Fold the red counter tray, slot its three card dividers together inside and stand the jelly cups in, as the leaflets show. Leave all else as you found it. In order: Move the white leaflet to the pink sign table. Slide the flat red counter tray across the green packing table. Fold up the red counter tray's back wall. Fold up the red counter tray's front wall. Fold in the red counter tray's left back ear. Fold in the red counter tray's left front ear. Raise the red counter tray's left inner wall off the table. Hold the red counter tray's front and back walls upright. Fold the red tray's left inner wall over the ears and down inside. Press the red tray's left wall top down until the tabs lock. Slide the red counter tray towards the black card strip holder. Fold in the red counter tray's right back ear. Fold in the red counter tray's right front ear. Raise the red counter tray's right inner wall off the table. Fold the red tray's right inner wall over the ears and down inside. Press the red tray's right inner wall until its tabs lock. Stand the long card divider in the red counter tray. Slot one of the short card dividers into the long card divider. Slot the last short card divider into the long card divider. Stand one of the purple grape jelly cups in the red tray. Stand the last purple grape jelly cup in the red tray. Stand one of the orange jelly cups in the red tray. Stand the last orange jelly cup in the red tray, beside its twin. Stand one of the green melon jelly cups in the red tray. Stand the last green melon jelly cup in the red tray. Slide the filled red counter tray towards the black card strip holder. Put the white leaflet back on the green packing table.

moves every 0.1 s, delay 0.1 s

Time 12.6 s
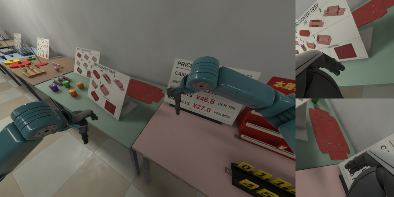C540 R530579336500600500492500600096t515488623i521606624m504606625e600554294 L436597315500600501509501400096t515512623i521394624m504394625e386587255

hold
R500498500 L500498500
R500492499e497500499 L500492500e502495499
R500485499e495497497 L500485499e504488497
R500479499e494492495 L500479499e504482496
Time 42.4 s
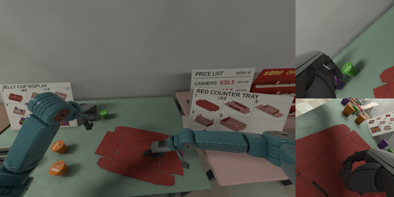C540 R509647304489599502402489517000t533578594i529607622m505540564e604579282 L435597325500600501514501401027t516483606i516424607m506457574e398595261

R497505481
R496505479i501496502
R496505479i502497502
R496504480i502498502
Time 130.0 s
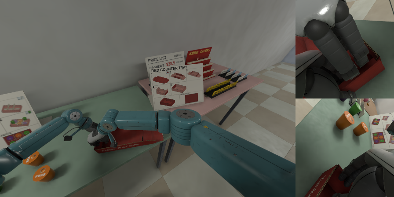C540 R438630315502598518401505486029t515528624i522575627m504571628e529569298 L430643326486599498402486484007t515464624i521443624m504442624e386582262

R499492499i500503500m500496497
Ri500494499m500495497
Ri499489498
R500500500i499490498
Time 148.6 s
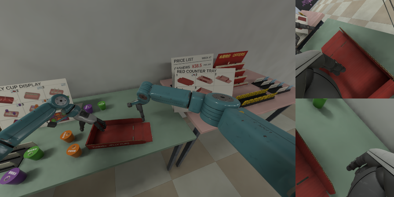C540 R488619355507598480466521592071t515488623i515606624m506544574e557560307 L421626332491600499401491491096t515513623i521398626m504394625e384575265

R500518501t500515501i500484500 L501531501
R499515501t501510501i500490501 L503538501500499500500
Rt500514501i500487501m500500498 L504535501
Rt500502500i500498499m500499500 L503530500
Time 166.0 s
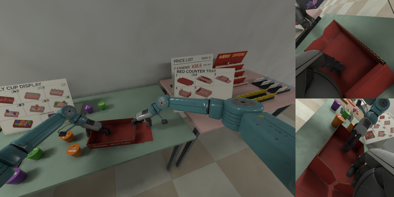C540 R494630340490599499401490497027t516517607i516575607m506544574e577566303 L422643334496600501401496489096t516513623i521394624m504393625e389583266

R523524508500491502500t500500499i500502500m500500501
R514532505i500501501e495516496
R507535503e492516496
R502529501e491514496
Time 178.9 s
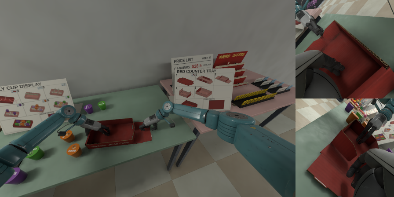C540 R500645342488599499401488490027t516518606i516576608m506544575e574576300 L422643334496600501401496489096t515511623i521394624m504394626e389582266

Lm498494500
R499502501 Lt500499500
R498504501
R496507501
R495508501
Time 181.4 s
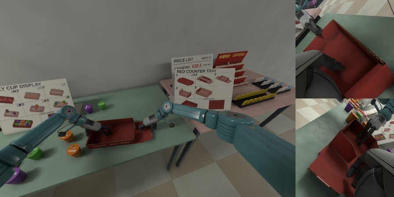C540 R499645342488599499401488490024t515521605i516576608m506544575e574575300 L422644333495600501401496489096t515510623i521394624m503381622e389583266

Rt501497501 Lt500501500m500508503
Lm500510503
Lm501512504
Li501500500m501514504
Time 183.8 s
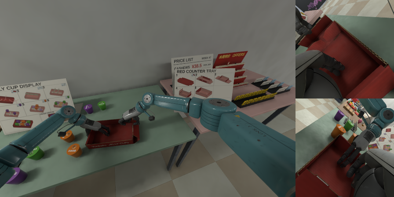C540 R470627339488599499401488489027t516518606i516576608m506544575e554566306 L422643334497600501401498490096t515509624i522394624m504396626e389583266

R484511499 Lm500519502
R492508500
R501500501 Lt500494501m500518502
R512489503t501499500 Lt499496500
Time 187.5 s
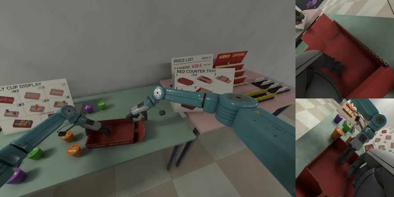C540 R484619340488599499401488490027t516517606i516576608m506544575e570560306 L422643334496600501401496489096t516507624i522394624m504395625e389583266

Lm499498501
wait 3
Lm499498502
Lt499500500
Lm499497502
hold
Lm499497501
hold
hold
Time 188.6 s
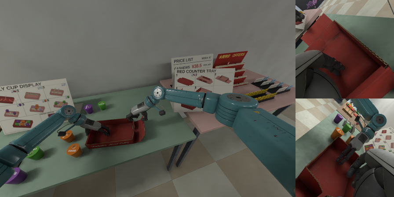C540 R484619340488599499401488490027t516517606i516576608m506544575e570560306 L422643334496600501401496489096t515507623i522394624m504394626e389583266

Lt501500499
Lm499496500
Lt501499500
Lt500502501
Lt499504501
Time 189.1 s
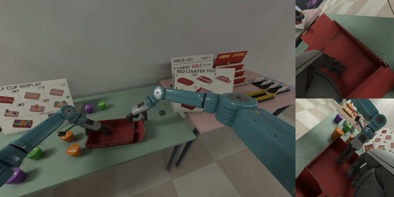C540 R484619340488599499401488490027t516517606i516576608m506544575e570560306 L422643333496600501401496489096t516508623i522394624m504394625e389583266

hold
Lt500502499
hold
Lt500499500m499499502
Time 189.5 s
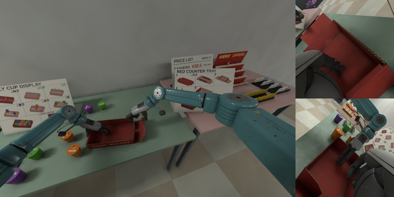C540 R484619340488599499401488490027t516517606i516576608m506544575e570560306 L422643333495600501401495489096t515514622i522394624m504391624e389583266

Lt500498501
Lt500497501m499502502
Lm500504502
Rt500499503i500503504m500500502 Lt500501500m500506502
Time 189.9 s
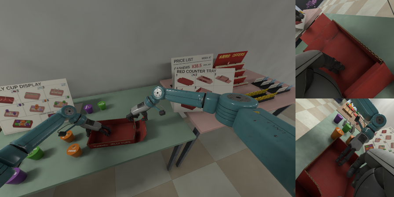C540 R484619340488599499401488490027t516517606i516576608m506544575e570560306 L422643333496600501401496489096t515511623i522394624m503388624e389583266

Rt502492512i500511513m499504519 Lm500507503
Rt500482517i502522516m498525542 Lt500501500m500507503
Rt498475512i503523510m498549544 Lm501508503
Rt498479504i505512503m499556527 Lm501509502
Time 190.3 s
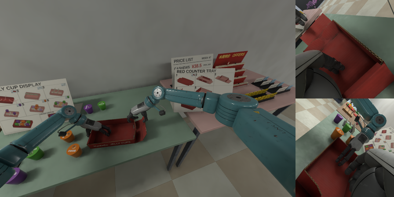C540 R484619340488599499401488490069t517499623i518600625m504567617e570560306 L422643334496600501401496490096t515513623i522394624m503389625e389583266

Rt500490500i503503501m500534508
Rt500496500i502503500m500518501 Lm501510503
Rt499498500m500507500 Lm501510503
Lm501511503
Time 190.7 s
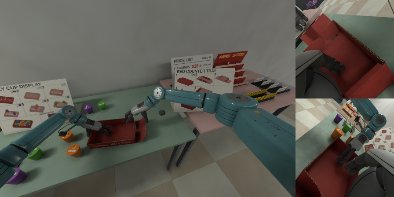C540 R484619340488599499401488490096t516488623i521605625m504605626e570560306 L423643334496600501401496489096t515512623i522394624m504390624e389583266

R501500501t500506501i500498500m500499499 Lm501512503
R510500502t500511502i500493501m500492500
R522499504500500499500t500515501i500489500m500488500 Lm501513503
R531500504t500512500m500488500
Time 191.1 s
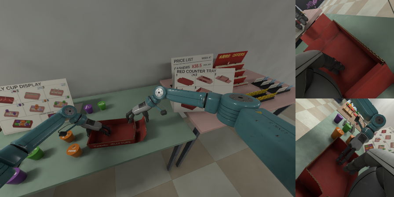C540 R489618341488599499401488490083t515499625i521595627m504598625e574560306 L423643334496600501401496489096t515512623i522394624m504391624e389583266

R534500504500500499500t500510500i500496498m500488500 Lm501514503
R534500504t500510500i500494499m500488500e524496494
R533500504500499498500t500513500i500489500m500488500 Lm501514503
R530504504t500511500i500488500m500488500 Lm501515504
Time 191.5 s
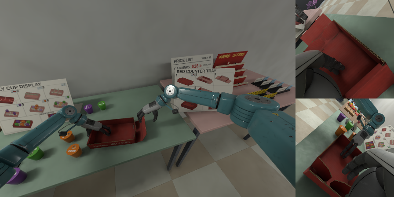C540 R503618342490599500401490489056t515513625i521585625m504583625e584559303 L423644334496600501401496489096t515512623i522394624m504391624e389583266

R525510503t500509500i500488500m500488500
R515521502499500502500t500509500i500488500m500489500 Lm501516503
R503530501499500504500t500502500i500493500m500495500
R489531500499500507500t500504500i500495500m500497500 Lm501516503
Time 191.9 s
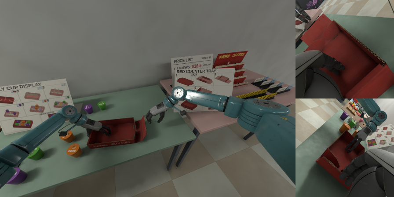C540 R510626343487599499401487489032t515523625i521571625m504569625e587564300 L423644334496600501401496489096t515513623i522394624m504392625e389583266

R478525499499500510500t500503499m500498499
R473516497498500511500t500511498i500493499m500495499e485520498
R471509497499500510500t500502500i500498500m500499500 Lt500499500m501516503
R471504498499500508500t500499500m500502501
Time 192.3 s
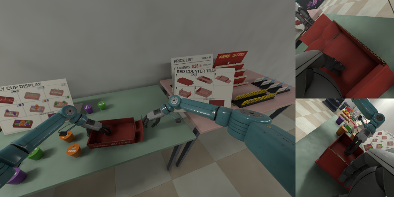C540 R499633341473596497404473489021t515530624i521566625m504565624e581573299 L423643334496600501401496489096t515512623i522394624m504392625e389583266

R471502497499500508500 Lm501517503
R471500497499500507500i500501500m500504501
R471500497499500505500
R472498497500500503500
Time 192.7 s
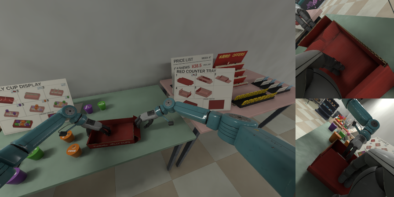C540 R489632340464593496407464489025t515526624i521565625m504567625e575577299 L423643334496600501401496489096t515512623i522394624m504395626e389583266

R474499497i501503501 Lm501514502
R478501498i501504501e486497504
R483503499m500502501 Lm501513502
R490503500i500503501 Lm501512502
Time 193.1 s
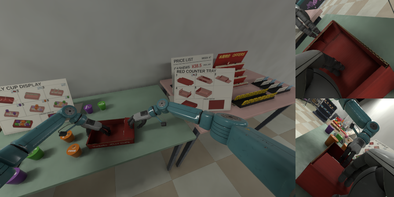C540 R479631339462592496408462489027t515526624i522567625m504568625e568577300 L423643334496600501401496489096t515513623i522394624m504396626e389583266

hold
hold
R499503500 Lm501511502
Lt500499500
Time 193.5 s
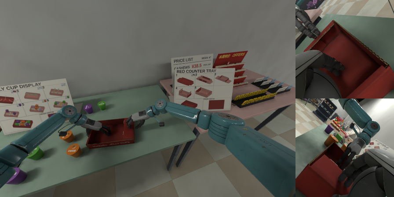C540 R477631339462592496408462489027t515526624i521569626m504568625e567577301 L423643334496600501401496489096t515513623i522394624m504396625e389583266

Ri500500499 Lm501510502
Ri500499499
Lt500498500
Ri500499500 Lt500498500m501510502
Lt500496501m501509502
Rm499502501
hold
Lt500498500m501509503
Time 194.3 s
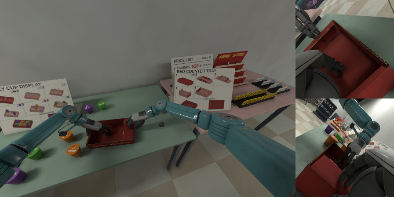C540 R477631339462592496408462489027t515526624i521568625m504568625e567577300 L423643334496600501401496489096t516508623i522394624m504394625e389583266

Lm501509503
Rm500502501
Lm501508503
hold
Lt500502500
Lt500504500m501508502
Rm501502501 Lt500504500
hold
Lt500501500
Lm501507502
hold
Lm500507502
hold
Rm499502502
Lt500499500
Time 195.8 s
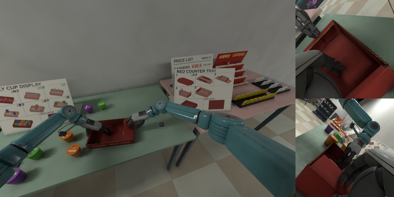C540 R477631339462592496408462489027t515526624i521568625m504568625e567577300 L423643334496600501401496489096t515513623i522394624m504394625e389583266

Lt500498500
Rm500503501
hold
Lt500501500
Lm501506503
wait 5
Rm500502500 Lm500506502
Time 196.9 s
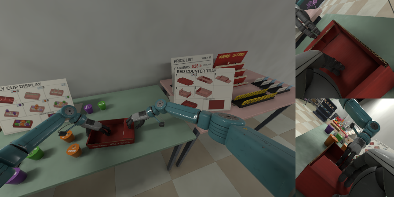C540 R477631339462592496408462489027t515526624i521568625m504568626e567577300 L423643334496600501401496489096t515512623i522394624m504394626e389583266

hold
hold
hold
R501503501
R503507502
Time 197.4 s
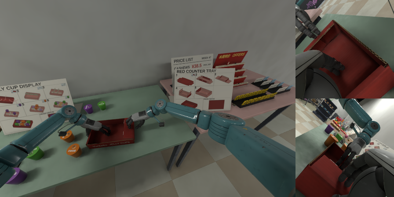C540 R478631339462592496408462489027t515526624i521568625m504569625e567577300 L423643334496600501401496489096t515512623i522394624m504394625e389583266

R505511503
R504512503i500499500m500500501
R502509503m500498501
R497504503500500498500m500497500
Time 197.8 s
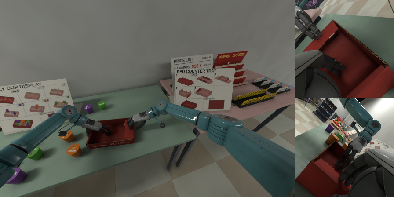C540 R479634340462592496408461489029t515526624i521569625m504571626e567579300 L423643334496600501401496489096t515512623i522394624m504394625e389583266

R492501502500500496500m500497500
R490502502500500493500i500499500m500497500
R491504501501500491500m500498500 Lm501505502
R493507500501500488500
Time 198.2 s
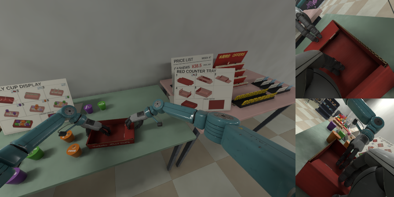C540 R475634340469595496406469489026t515526624i521567625m504568626e562576302 L423643334496600501401496489096t515512623i522394624m504394625e389583266

R495508500502500486500m500499499
R496510501502500483500i500501500
R497512501502500481500
R497513501502500481500
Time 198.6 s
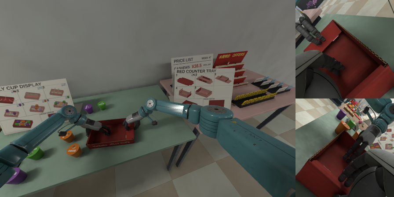C540 R474637340491600499401491488027t515526624i521568625m504568625e555570304 L423643334496600501401496489096t515512623i522394624m504393625e389583266

R498513501502500483500
R498511501502500485500t500500501e474489500 Lm500506502
R498509501501500489500i500499500e478492499
R499506501501500494500
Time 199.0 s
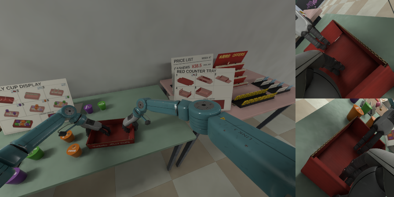C540 R474641340511599501401512488028t515526625i521568625m504568625e544565305 L423643334496600501401496489096t515512623i522394624m504393625e389583266

Rm499499501
R500501501500500499500
hold
R500502501i499499500m500499500
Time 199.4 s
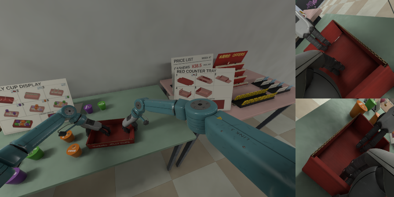C540 R474641340514599502402514488027t515526625i521568626m503568626e543565305 L423643334496600501401496489096t515512623i522394624m504393625e389583266

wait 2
Rm501499500
Rt500500499
Rm501499499
Ri501499499
hold
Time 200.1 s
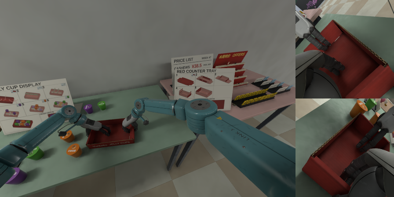C540 R474642340514599502402514488027t515526624i521568625m505568625e543565304 L423643334496600501401496489096t515512623i522394624m504393625e389583266

R500501501
Ri500499500
hold
Rm499499500
Lm501506503
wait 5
Rm501499500 Lm500506502
hold
Ri500498500
hold
hold
hold
hold
Ri499499500
Rm499499500
hold
hold
hold
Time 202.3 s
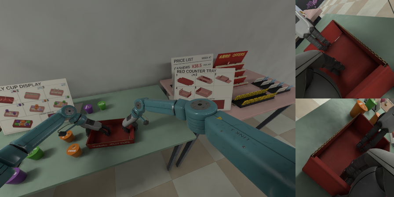C540 R474641340514599502402514488027t515526624i520568626m504568625e543565305 L423643334496600501401496489096t515512623i522394624m504393625e389583266

Lm500507502
Ri501498500
Rm501499500
hold
Ri500499500
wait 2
Rt500504501i500498500 Lm500506503
hold
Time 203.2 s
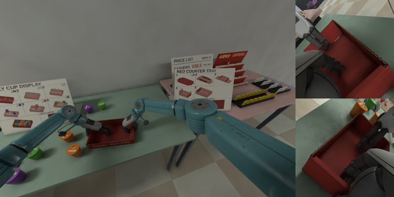C540 R474641340514599502402514488026t515526624i521567626m504568626e543565305 L423643334496600501401496489096t515512623i522394624m504394625e389583266

Rt500505500
Rt500506498i500493498m500497499
Rt501517494i499486495m500493497
Rt503527489i499479493m500489496
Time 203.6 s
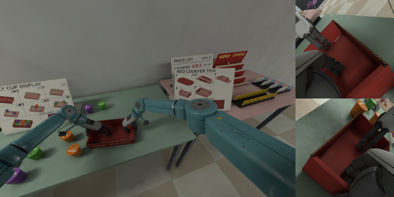C540 R474642340514599502402514488022t515529624i521565625m504566625e543565304 L423643334496600501401496489096t515512623i522394624m504394625e389583266

Rt503529488i499479492
Rt503529488i499481493m500490497 Lm500506502
Rm500492497
Rm500495498
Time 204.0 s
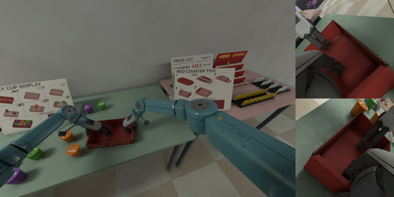C540 R475642340514599502402514488010t515534623i521559624m504560623e543565304 L422643334496600501401496489096t515512623i522394624m504394625e389583266

Ri499487495
R496498500t503524490i499488496m500496499 Lm500504502
R497498500
Rt503525490i500487495m500496499 Lm500503502
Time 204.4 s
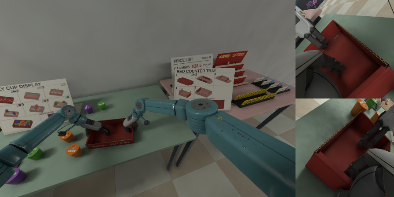C540 R475642340514599502402514488004t515537622i520556624m504557623e544565305 L422643334496600501401496489096t515513623i522394624m504395625e389583266

R497498500i500486494m500495498
R498498500 Lt500499500
hold
Lm500503502
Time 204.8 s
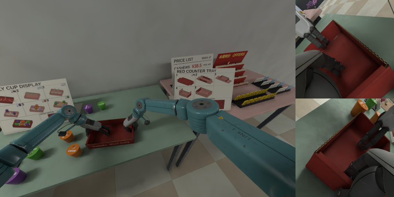C540 R476642340514599502402514488004t515538623i520556624m504557623e545565305 L422643333496600501401496489096t515512623i522394624m504395625e389583266

hold
Lm500502502
hold
hold
hold
Rm501494497
Lm500501502
hold
hold
hold
hold
hold
hold
Rt502523489i500487494m500493496 Lm500501501
hold
hold
Lm499501502
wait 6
Rt503523490i498487495m500492496 Lm500500502
hold
hold
hold
R498499501
hold
hold
hold
hold
Rt502523490m501492495
hold
Rt501515494i500492497m500494497
R499499499t500504499i500498500m500499500
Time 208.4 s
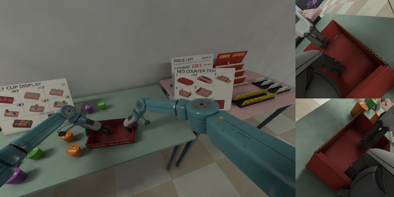C540 R476642340514599502402514488004t515537623i520556624m504556622e545565305 L422643333496600501401496489096t515512623i522394624m504394625e389583266

R500498498t500499500i500501500m500501500
R499498499i500501500m500502500
R499498500t501499500i500502500m500502500 Lm499501502
Rt501499500i500502500m500503500
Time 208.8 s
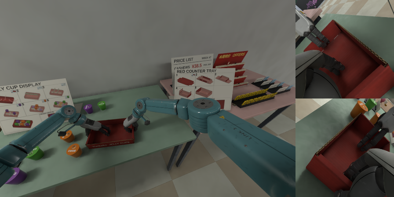C540 R476641339514599502402514488009t514535623i520558625m504558623e546564305 L422643333496600501401496489096t515512623i522394624m504393625e389583266

Rt501498499i500503500
Rt501498499m500501500
hold
Rt500498501i500501500m500501501
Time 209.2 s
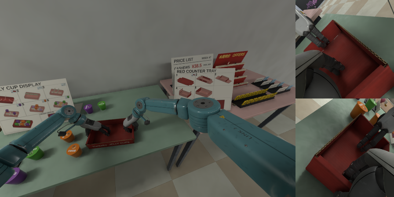C540 R476641339514599502402514488014t515532623i520561625m504561623e546564305 L422643334496600501401496489096t515512623i522394624m504393625e389583266

Rt500497501i501502500m500502501
Ri501503501m500503502
Rt500498501m500503502
Ri500502500 Lt500499501i499503501
R500490501i500501500 L499507497t500487502i499510501m500506500
R500473501m500501500 L499499497t500482502i500515501m500512500
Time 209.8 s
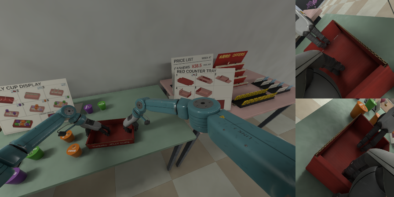C540 R476639339514599502402514488021t515528624i521565625m504564625e546563305 L422643333495600501401496489096t515509624i521399625m503393625e389582266

R501466501 L499485498t500497501i500512500
R503471500 L500469499t500505500i500511500m501513501e491484502
R507484500 L500458500i500512500m500511500
R511497501 L500458499i500512500m500512500
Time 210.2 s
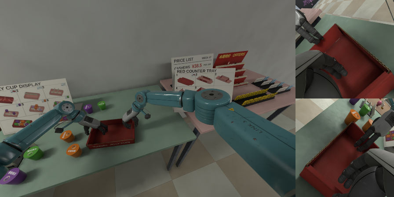C540 R477628339514599502402514488022t515528624i521565625m504565625e551556307 L422632332492600500401492490079t515506625i521416626m504409626e386578266

R510506502 L500469500i500505500m500512500
R505511501 L500485500t500499500m501500500
R501513500 Lt500485502i500508499m500502499
R500514499 Lt500498500i500502500m500504500
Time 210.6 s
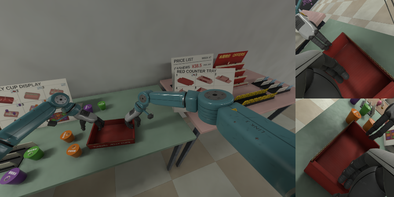C540 R479630340513599502402513488021t515528624i521565625m504564624e553558307 L422624332491600499401491490071t515506625i521421625m504417625e384575266

R502514500m500503502 Lt500496499m500505500
R503513500m500506504 Lt500495498m500504500
Lt500492499
Rm500510506 Lt500489500
